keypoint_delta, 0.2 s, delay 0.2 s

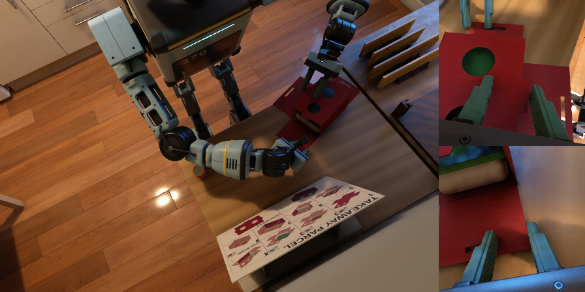R 167 1021 414, 50 71 50, 71 0 -71, 37. L 211 950 599, -41 69 -59, -67 21 71, 44. Base. Camera 1038, -10 91 39, 99 11 0

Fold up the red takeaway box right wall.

R531449530461544453453544461 L500500500 B500500500
